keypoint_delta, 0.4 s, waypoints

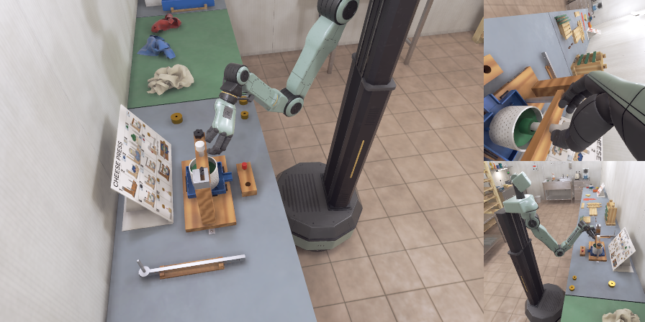R -132 882 853, -57 82 -9, 15 0 -99, 45, tips 19 24 148, 31 88 150, 8 88 150, -13 49 80. Base. Camera 1969, -2 75 66, 100 3 0

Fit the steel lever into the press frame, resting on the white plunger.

R499500500502500496501500505t500500500i500500500m500501500r500500500 B500500504
